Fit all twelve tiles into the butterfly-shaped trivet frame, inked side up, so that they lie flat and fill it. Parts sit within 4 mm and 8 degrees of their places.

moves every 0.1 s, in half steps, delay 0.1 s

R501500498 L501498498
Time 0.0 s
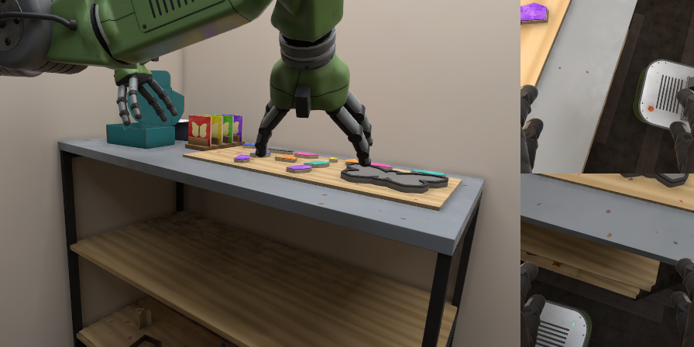C513 R519516378519575563596499472126t518426647i518574647m482574647r482426647e435485359 L432517475546587484467500406126t518574647i518426647m482426647r482574647e389486413

R516498498t500506500i500494500m500494500r500506500 L509500510499502502500
R538496498t500512500i500489500m500489500r500511500 L524502531499504504500
R563492504t500511500i500489500m500489500r500511500 L544504535498508506500
R584490512t500509499i500490499m500490499r500511499 L561506525494514509500
R595488526t500506500i500489500m500489500r500511500 L567508499493518512500
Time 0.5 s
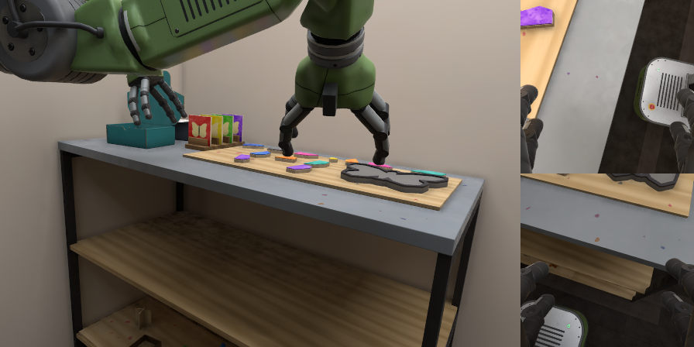C513 R529515378519575563596499472109t518438647i518562647m482562647r482438647e442488355 L439518480542589480462497407126t518574647i518426647m482426647r482574647e391485421

R596484539500498500500t500505500i500489500m500489500r500511500 L566506470490520513500
R591482552500496500500t500506500i500488500m500488500r500512500 L556508441490520515500
R587480563501494498500t500507500i500496500m500496500r500504500 L541508420490520513500
R578480575501490498500t500508500i500496500m500496500r500504500 L527510412489522511500
R571480587501490498500t500508500i500497500m500497500r500503500 L517514414489522511500
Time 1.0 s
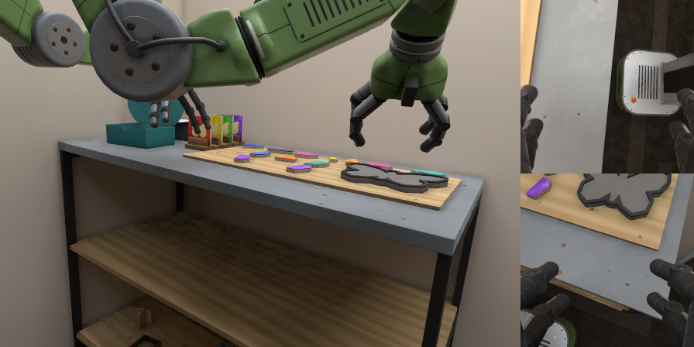C513 R554512392515575564597500476085t518448647i518549647m482549647r482452647e469491349 L453521467525590465447482417126t518574647i518426647m482426647r482574647e399481425

R564482599499490497500i500484499m500484499r500516499e597496526 L510520416492522510500e497468464
R558482608499488497500t500498500i500498500m500498500r500502500 L499526418498524506500e486480455
R543480612501488498500t500499500i500499500m500499500r500501500 L490532418499524502500e476502452
R523480615500490500500t500501500i500506500m500506500r500494500 L481538423501522503500
R493480609501490498500 L475542429502522501500
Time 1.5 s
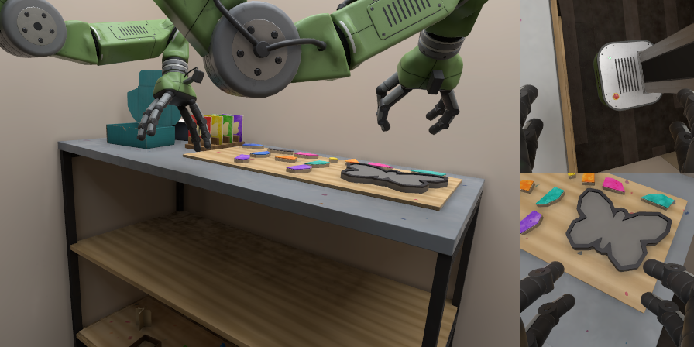C513 R570507420508576564599500488075t518452647i518543647m482543647r482458647e495489356 L454528445510590458432476431126t518574647i518426647m482426647r482574647e397478414

R459480602501488498500 L468546435502522501500
R438482596501488498500 L463552442501522503500
R434482594501488498500r500499500 L463558448499522502500
R434482594500488500500 L462566455501522503500
R435482597502488501500 L459572462501524503500
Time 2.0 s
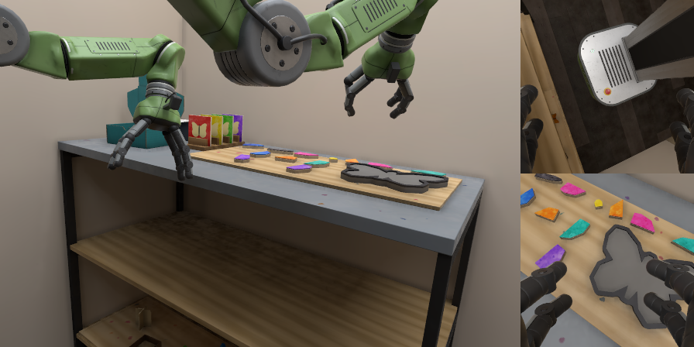C513 R558503448501576564600499499075t518454647i518545646m482545646r482455646e498485367 L445542429499591459419475446126t518574647i518426647m482426647r482574647e388483404

R436484599502488501500 L458580470506524500500
R437482602500488500500 L460590482513522494500
R435482608500488500500 L455600488517522494500
R431482612500488500500 L446606489519520495500
R426482615500488500500 L437614485519520495500
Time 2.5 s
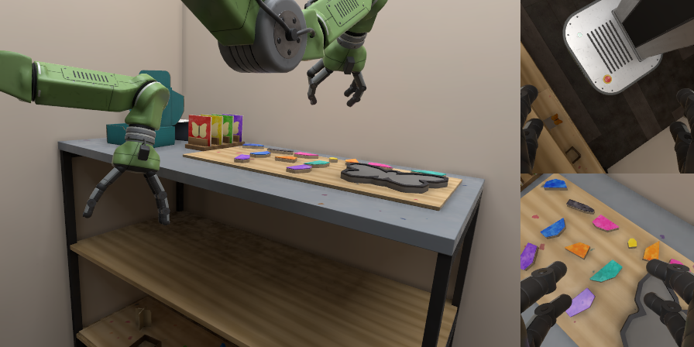C513 R541498477493577564599500510075t518454647i518545646m482545646r482455646e498480381 L433567423492595469409481463126t518574647i518426647m482426647r482574647e380489397

R419482614503488499500 L429620482520522493500
R421482604503488499500 L428612482519520495500
R429484586500490500500 L433596479517516496500
R445488562500494500500 L440574478512512496500
R463494539502496501500 L448550475510508497500
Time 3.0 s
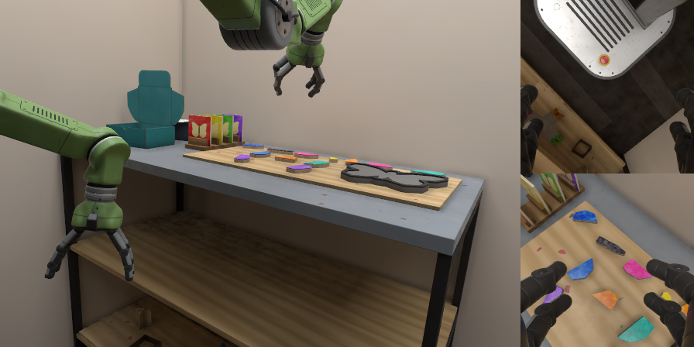C513 R521494505487577562598500520075t518454647i518545646m482545646r482455646e496471399 L415596419492598485403488478126t518574647i518426647m482426647r482574647e370492389

R482496519 L463526479
L483508489
R499498497
hold
hold
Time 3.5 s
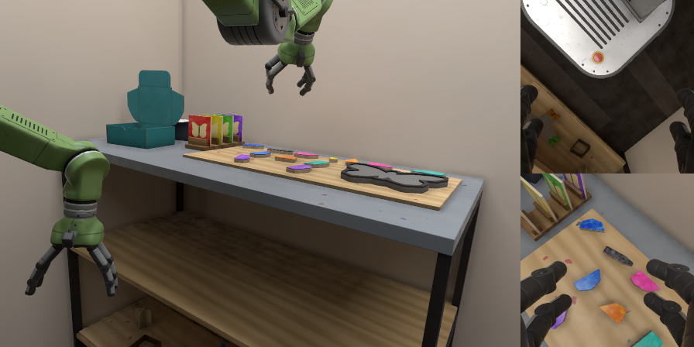C513 R517494509486577563598500522075t518454647i518545646m482545646r482455646e495469403 L409601416492599488403490479126t518574647i518426647m482426647r482574647e365492386

hold
hold
R500498496
hold
R500498496
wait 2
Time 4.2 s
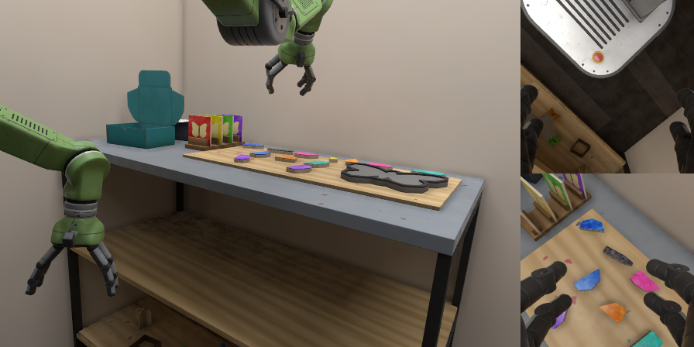C513 R517494509486577563598500522075t518454647i518545646m482545646r482455646e495469403 L409601416492599488403490479126t518574647i518426647m482426647r482574647e365492386

B500501500
B503506499
B508516498
B514527496
B519537494
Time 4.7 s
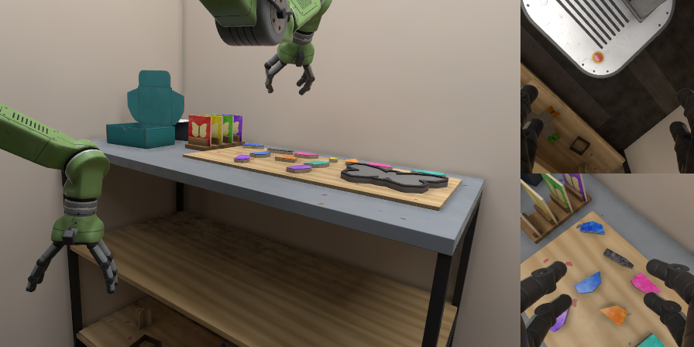C513 R516493511486576563598501521075t518454647i518545646m482545646r482455646e493469405 L407601420492599489403490480126t518574647i518426647m482426647r482574647e364492389

R491502511 B524545493
B527551493
B529555493
B530557492
B530557491
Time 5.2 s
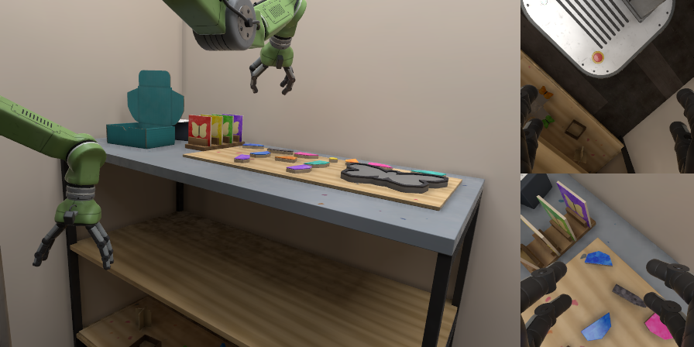C513 R505494536488577563598500519075t518454647i518545646m482545646r482455646e481469428 L394601447492599488402490482126t518574647i518426647m482426647r482574647e351492415

B529555492
B527551493
B523544493
B519536494
B514528496
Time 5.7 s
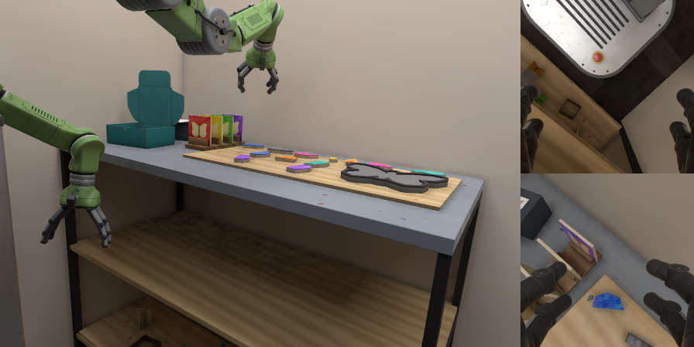C513 R495494561490577563599500516075t518454647i518545646m482545646r482455646e467469454 L381601475492599488402490485126t518574647i518426647m482426647r482574647e337492445

B509517498
hold
hold
B500500500
R499504497 L501504498
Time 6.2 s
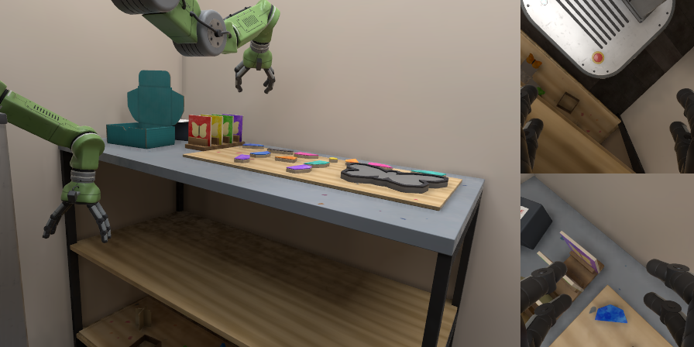C513 R493494565490577564599500515075t518454647i518545646m482545646r482455646e464469461 L379601480492599489402490486126t518574647i518426647m482426647r482574647e333492454

R496520505e500516504 L499520502e504520500
R496536505e501534503 L499536504e502536501
R497548501e500544500 L497548501e502544501
R501546498e499544497 L499550497e504544501
R500544494e500544500 L500544496e502544501
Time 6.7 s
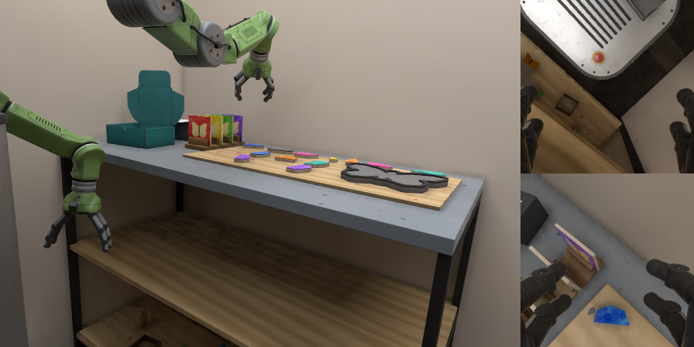C513 R493502566490577563599500515075t518454647i518545646m482545646r482455646e463475461 L378610481492599488402490486126t518574647i518426647m482426647r482574647e334498454

R500538494e500542500 L499538497e500542500
R500530496e501538503 L499532497e497538497
R498516499e503524503 Le495526496
L500504500
hold
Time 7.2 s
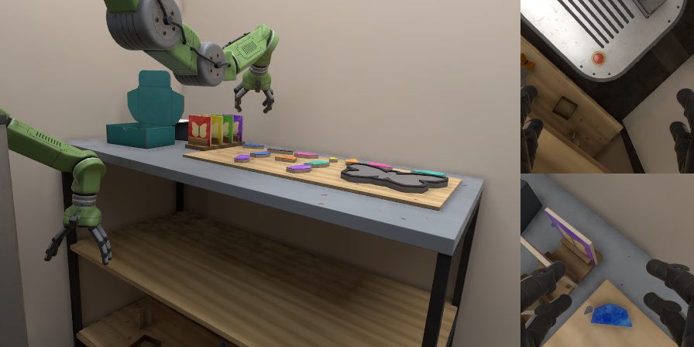C513 R493510566490576564599500515075t518454647i518545646m482545646r482455646e463485461 L378617481492599489402490486126t518574647i518426647m482426647r482574647e333508453

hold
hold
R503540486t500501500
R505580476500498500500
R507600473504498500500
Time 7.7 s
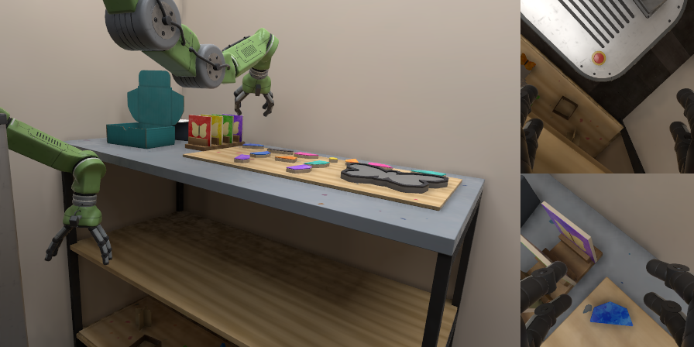C513 R493517564490577563599501515075t518455647i518545646m482545646r482455646e463487460 L379618481492599489402490486126t518574647i518426647m482426647r482574647e333508454

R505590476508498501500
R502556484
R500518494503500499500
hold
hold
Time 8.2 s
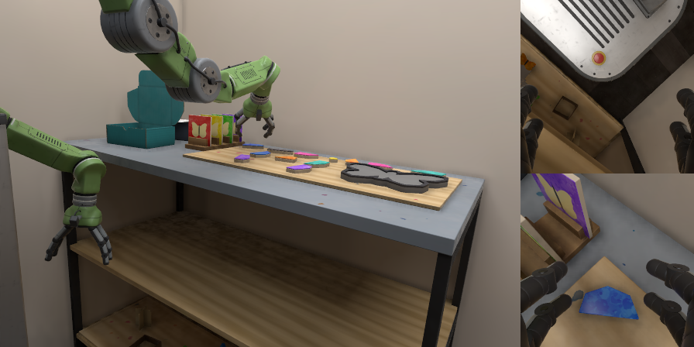C513 R494532561489574566599500517074t518455647i518545646m482545646r482455646e462495454 L379618481492599489402490486126t518574647i518426647m482426647r482574647e333509454

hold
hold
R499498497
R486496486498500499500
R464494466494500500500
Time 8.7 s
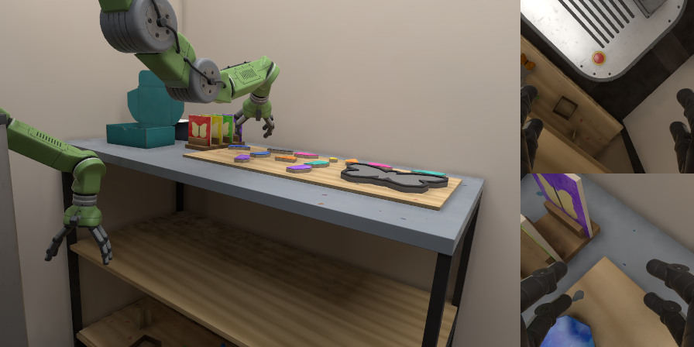C513 R494532560489574566599500517074t518455647i518545646m482545646r482455646e461495454 L379618481492599489402490486126t518574647i518426647m482426647r482574647e333509454

R450496454496498500500
R451498455504498501500
R466502467
R485502483
R497500497502500501500
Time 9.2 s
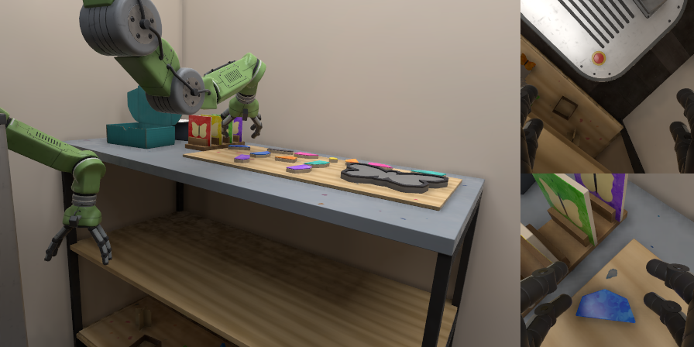C513 R483531551489575566599500517074t518455647i518545646m482545646r482455646e454501444 L378618481492599489402490486126t518574647i518426647m482426647r482574647e333509454

hold
hold
R497504497
R494512493
R494524493
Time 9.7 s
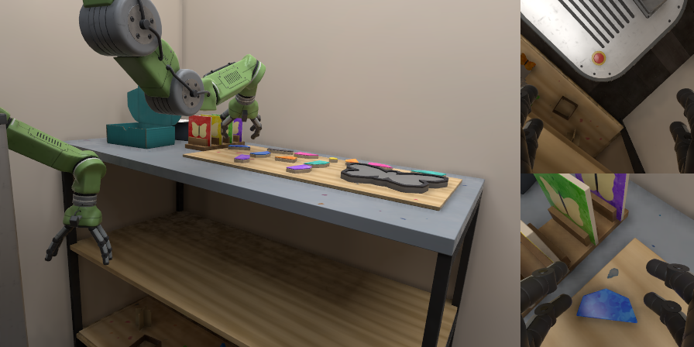C513 R483532551488574566599500517074t518455647i518545646m482545646r482455646e454501444 L379618481492599489402490486126t518574647i518426647m482426647r482574647e333509454

R496532494
R497532497
R499524497
R501512498
hold
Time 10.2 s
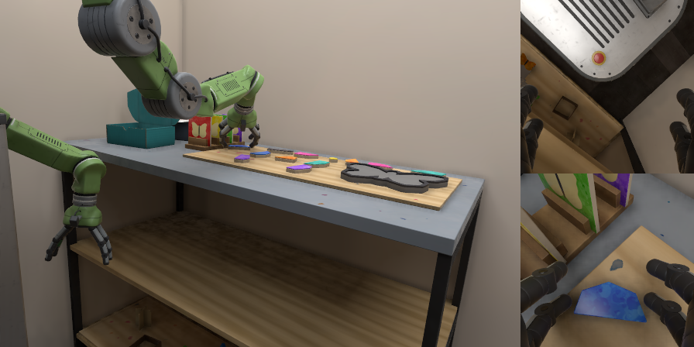C513 R483540550488574566598500517074t518455647i518545646m482545646r482455646e453503442 L379618481492599489402490486126t518574647i518426647m482426647r482574647e333509454

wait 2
Rt500505500i500495500m500495500r500505500
hold
Rt500505500i500495500m500495500r500505500
Rt500504500i500495500m500495500r500505500
Ri500495500m500495500r500505500
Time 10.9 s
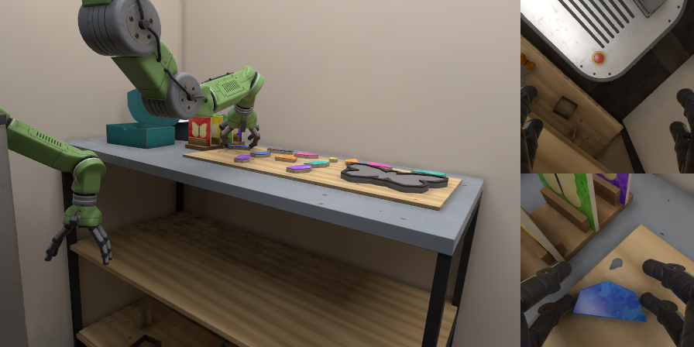C513 R483540550488574566599500517065t518460647i518541646m482541646r482459646e453503442 L379618481492599489402490486126t518574647i518426647m482426647r482574647e333509454

Rt500505499i500492499m500492499r500508499
hold
Rt500505499i500494499m500491499r500509499
Rt500498500i500503500m500498500r500502500
Rt500497501i500505501r500503500
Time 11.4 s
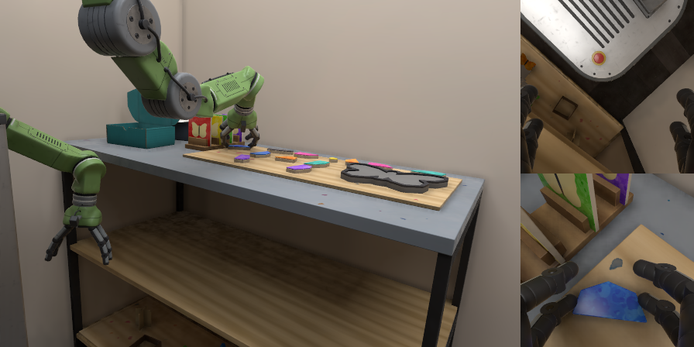C513 R483540550488574566599500517050t518466646i518532645m482539646r482461646e453503442 L379618481492599489402490486126t518574647i518426647m482426647r482574647e333509454

Ri500505501m500497500
Rr500504500
Rm500496500
Rr500505500
Rm500495500
Rr500506500
Rm500494500
Rr500506500
Rr500507500
Rm500493500
R498490499r500507499
R498476499r500508499
R505464493498504499500m500492499
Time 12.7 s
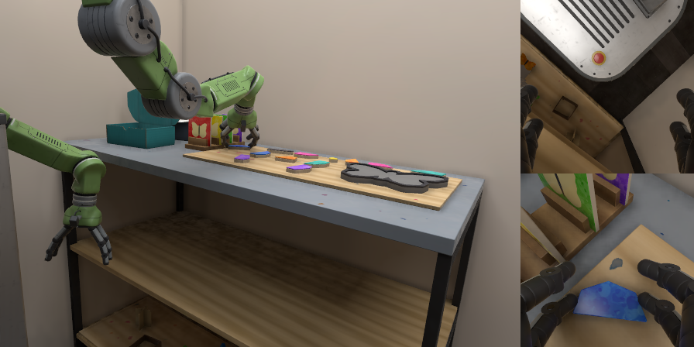C513 R483539550488574566599500517058t518463647i518537646m482539647r482461647e453503442 L379618481492599489402490486126t518574647i518426647m482426647r482574647e333509454

R518458481494510498500
R535460467494518500500r500508499
R555466449496528500500m500491499
R574476435498538499500m500491498
R587486427498546499500r500509498e495514464
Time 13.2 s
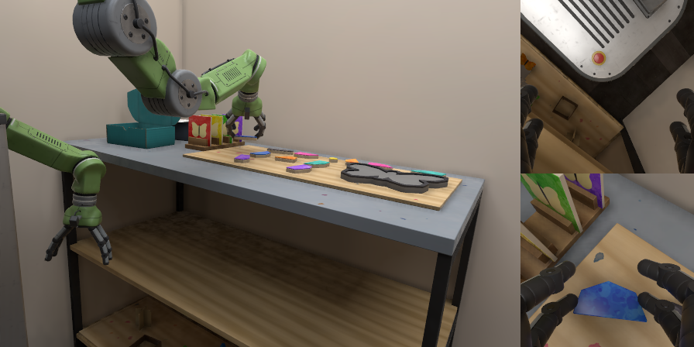C513 R490530543497576564600500504058t518463647i518537646m482539647r482462647e453502439 L379618481492599488402490486126t518574647i518426647m482426647r482574647e333509454

R597494425498550499500m500490498e498514467
R602500425498550499500e502508473
R605500426498550499500r500510499e506502481
R609498428498550499500e512500487
R610498426497550497500m500490499e516500493
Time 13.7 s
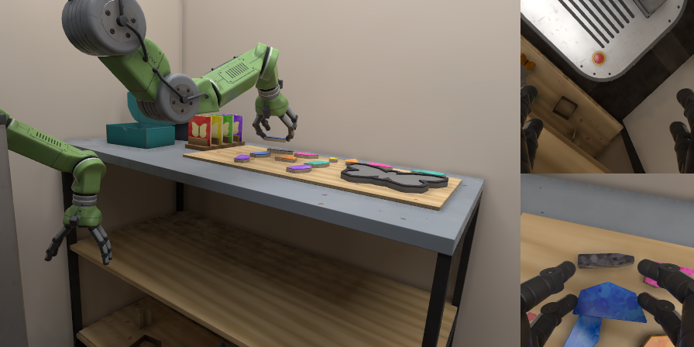C513 R517528523525577558592500460058t518463647i518537646m482538646r482462646e454504431 L379618481492599489402490486126t518574647i518426647m482426647r482574647e333509453

R608498420497552497500r500511499e517498494
R602498414499552497500m500489499e516498492
R594498406501552498500e515498489
R584500398499552497500e512500487
R577498395499550497500r500512499e510500487
